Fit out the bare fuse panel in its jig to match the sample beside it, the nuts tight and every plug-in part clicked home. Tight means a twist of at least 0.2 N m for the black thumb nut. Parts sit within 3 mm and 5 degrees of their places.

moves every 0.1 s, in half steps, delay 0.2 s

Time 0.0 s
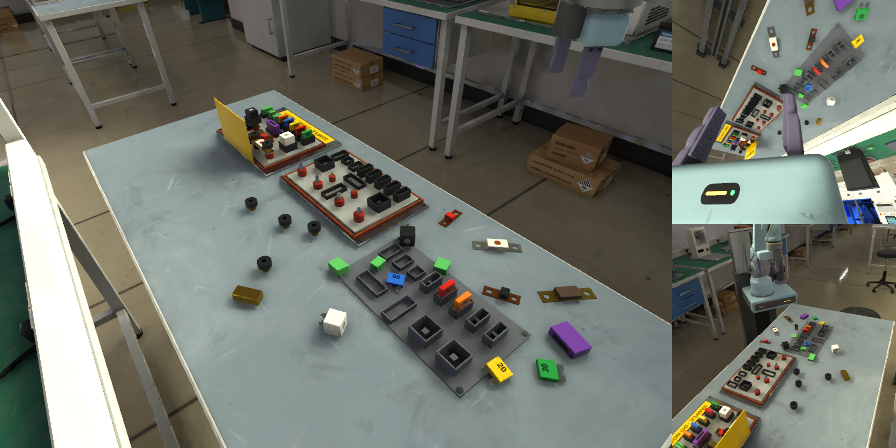C541 R569559379500600500490500400072e646488360

hold
B501499505
B503497516
B505494532
B507491546
B510488557
B511486564
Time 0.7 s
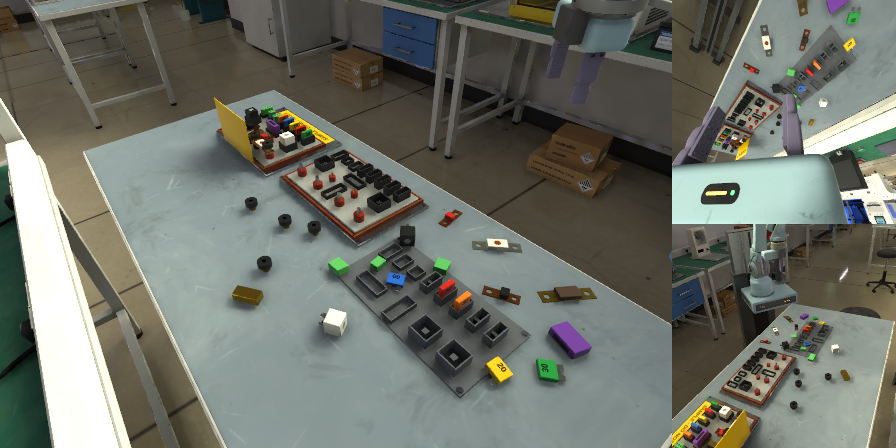C541 R567559373500600500497500400072e645488359

B510485569
B508485568
B507485563
B506487553
B504490542
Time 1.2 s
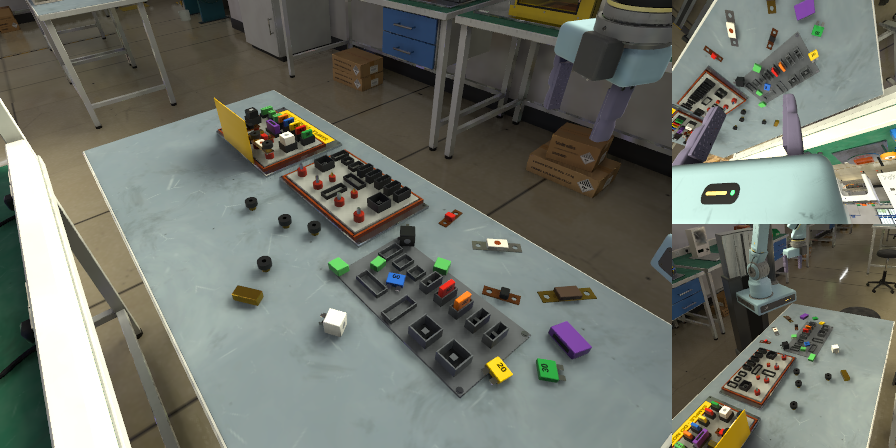C541 R563559350500600500522500402072e642488356

B502494527
B501497512
B502495504
B504488505
B506478509
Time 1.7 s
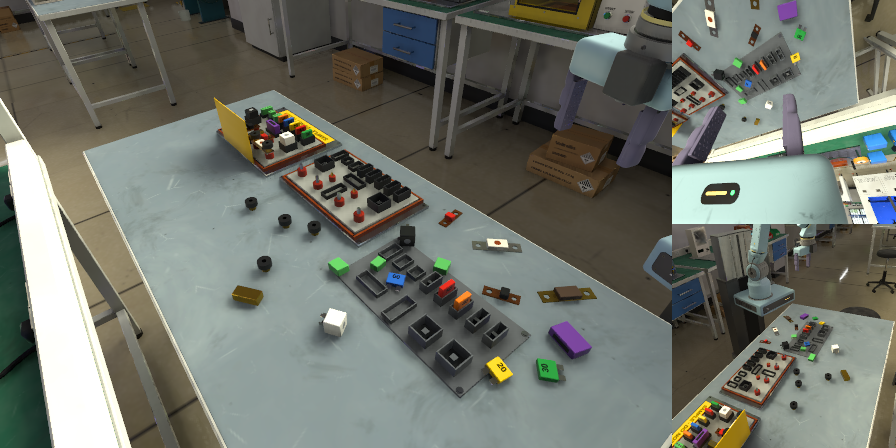C541 R563559340500600500533500406072e641488355

B509468514
B512460519
B513452522
B513446525
B514441527
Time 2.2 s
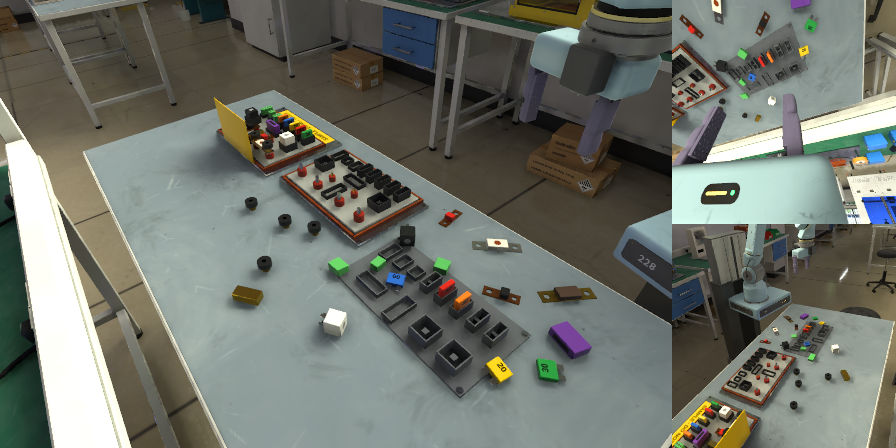C541 R555559347500600500538500407072e633488364

B513438528
B512436529
B511436529
B509437528
B507440526
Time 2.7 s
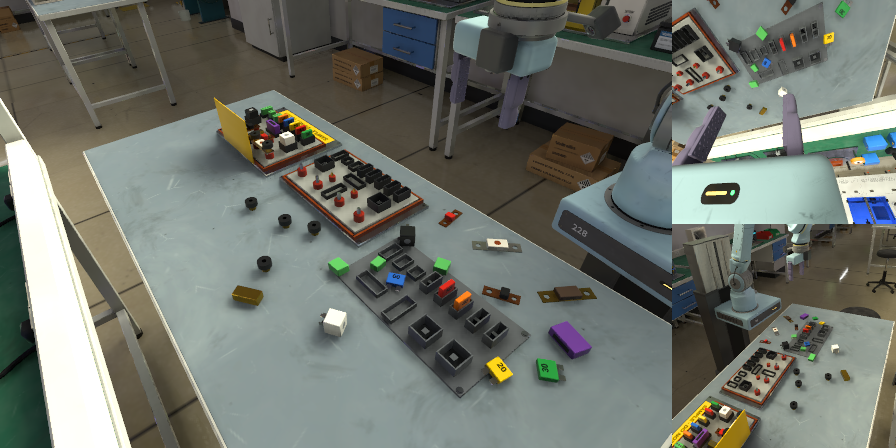C541 R540559363500600500547500412072e616488387

B505446524
B504452522
B502459519
B501467515
B501476510
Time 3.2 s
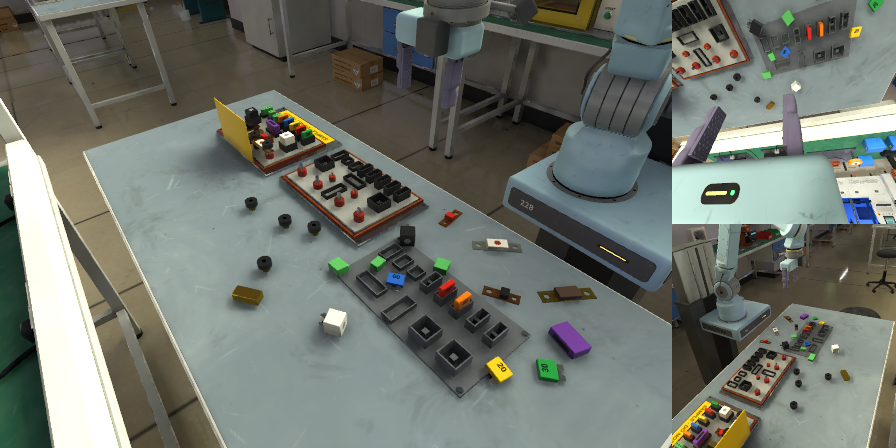C541 R527559378501600500555500417072e600488410

B500486506
hold
hold
hold
hold
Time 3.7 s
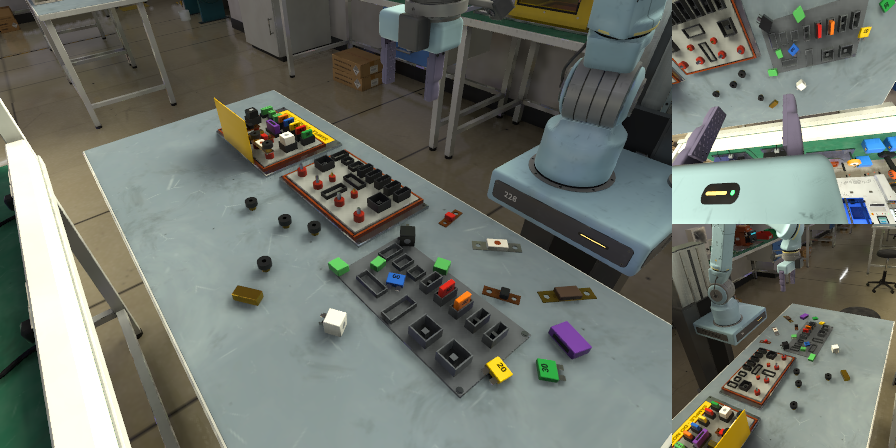C541 R523559382500600500558500418072e594488418

hold
hold
R502514495502500499460
R506532489501500497460
R510554478502500495460
R513570475504500494461
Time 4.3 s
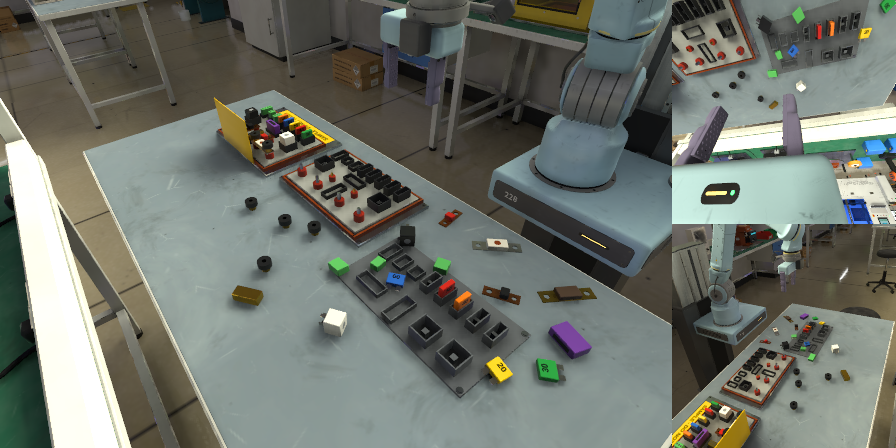C541 R524561381501600500558500418064e594488417

R515582468504500494500
R517586467504502494500
R517588469506502493500
R517590467506500493500
R517590467504500494500
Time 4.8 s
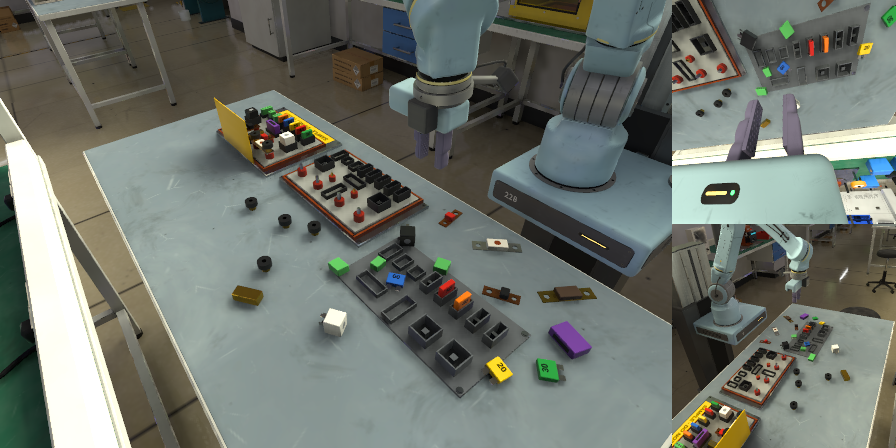C541 R528582373507600504557499418020e588492408

R517588467504502494500
R518588466506502493500
R517586467504500494500
R514578470504500494500
R511568476
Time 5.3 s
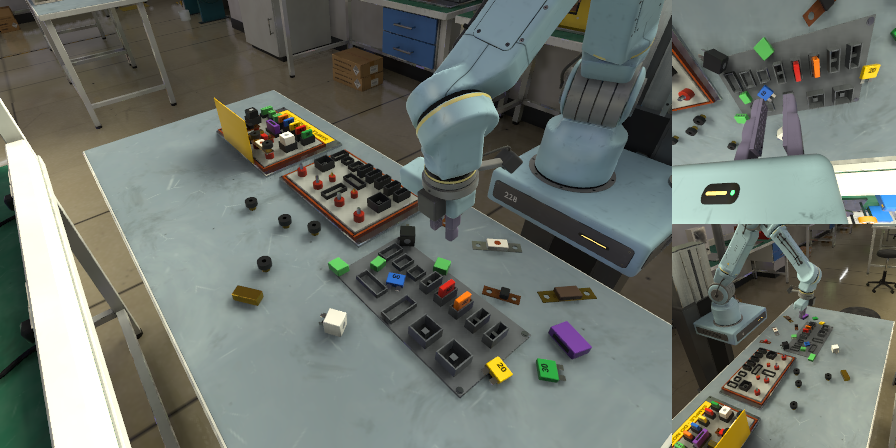C541 R532607364514599509556500417019e580501393

R507548482501500497500
R509530490501500497500
R502514495
R501504497
hold
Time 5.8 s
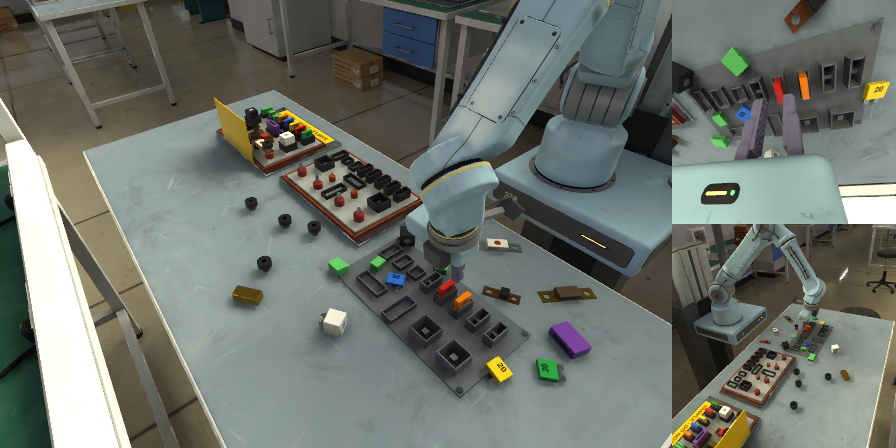C541 R535621359517598512556500417019e574510383

hold
R501516502500498500500
R501532502502496499500
R500536500502496499500e490520480
R500530500500498500480e494516485
R500516504e495510493
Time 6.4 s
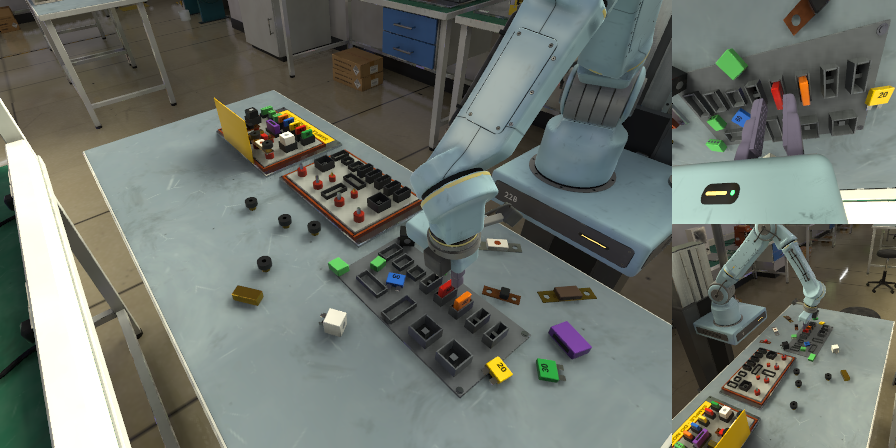C541 R535625359517598512557500418019e572513381

R496504506
hold
R500500500
hold
hold
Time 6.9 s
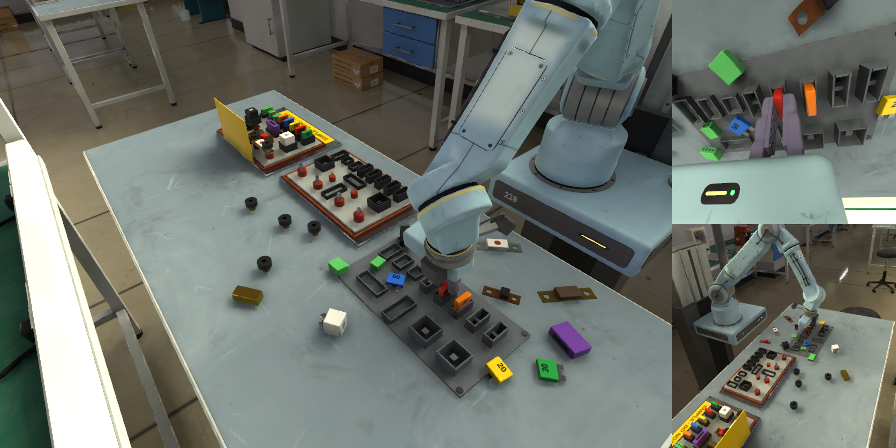C541 R535629360517598512558500419008e571515379

hold
hold
R500482500
R499464503
R498450512
R495450524
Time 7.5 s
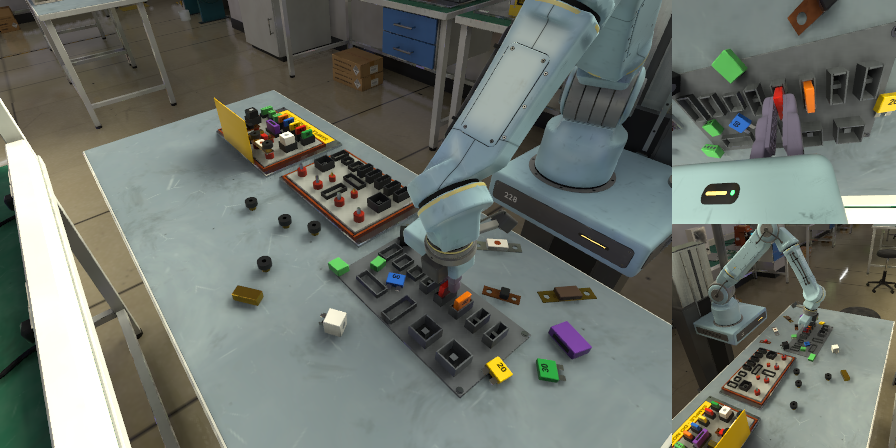C541 R535626360517598512558500419008e572514380

R488462555
R482480586499500498500
R477492601
R479496604
R481498604
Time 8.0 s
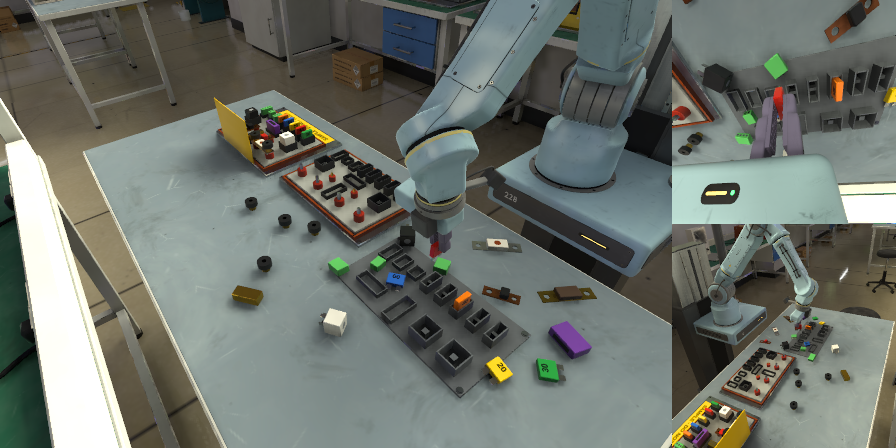C541 R532617375518598512558499419008e573506390

R480498602
R478498603
R478496603500498500500
R478496603
R479496600500500500500
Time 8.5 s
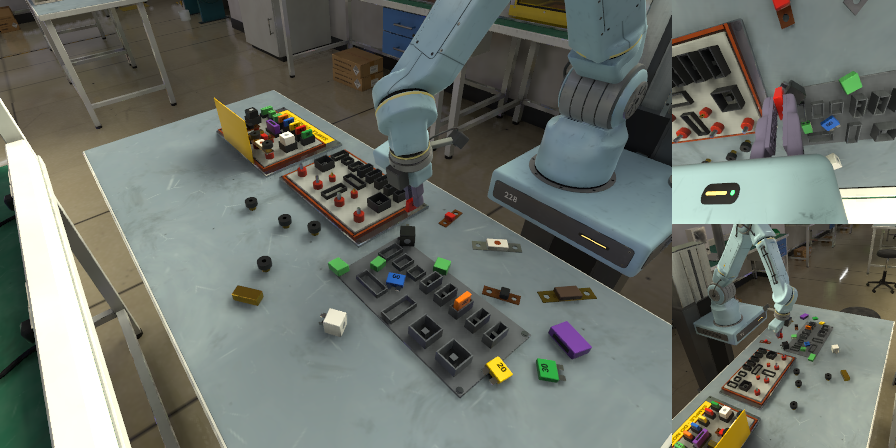C541 R526616403518598512558499419008e568502403

R482498590
R484502576e483502527
R490510550
R494514526
R498510512
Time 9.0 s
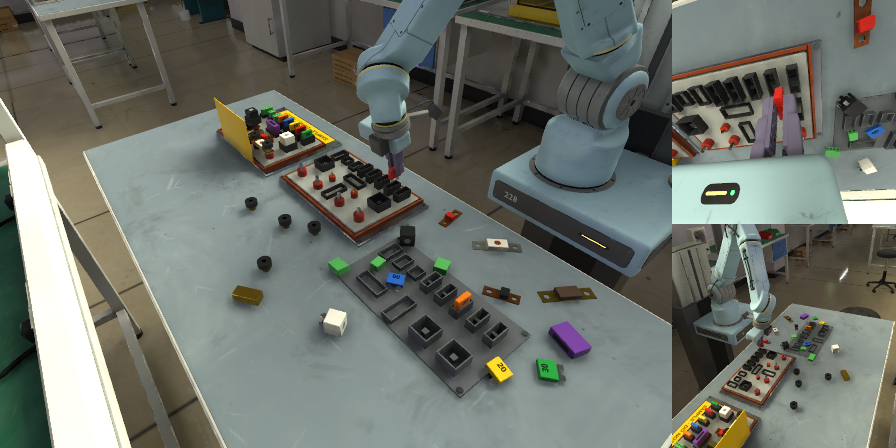C541 R521616427518598511558499419008e563501415

hold
R500500500
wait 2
R500504500497500499500
R500510500497502497500
R500518500
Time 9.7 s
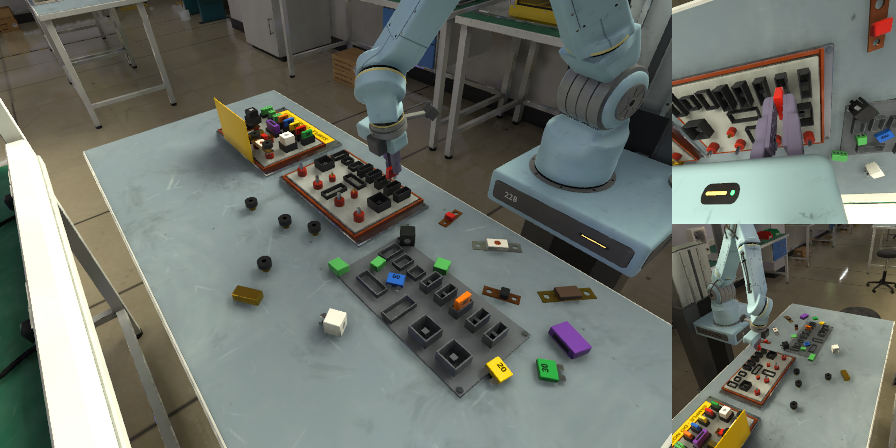C541 R520617430518598511559499419008e561502416

R500522500
R500522500
R500520500
R500522500
R500524500
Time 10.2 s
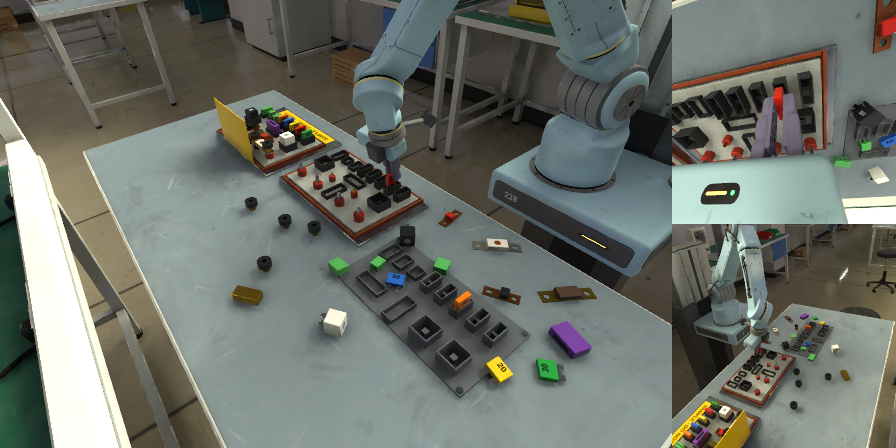C541 R520622430519598510558497419008e557505416

hold
hold
R500502500
R500498500
R500496500
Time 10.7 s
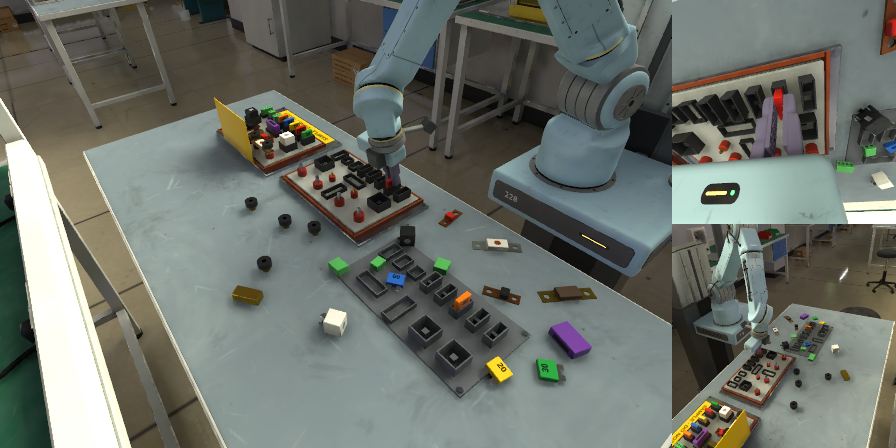C541 R520625430519598510558497418008e555506416

hold
hold
R500498500500500500512
R501500497
R502500495
R504498494
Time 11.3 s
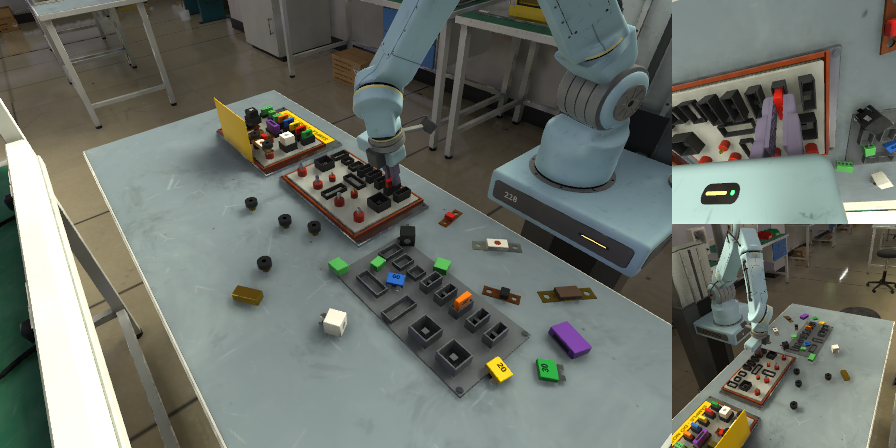C541 R520625430519598510558497418011e555506416

R502482495
R500464494
R493456477498508505500
R483460455493516509500
R472478429491524515500
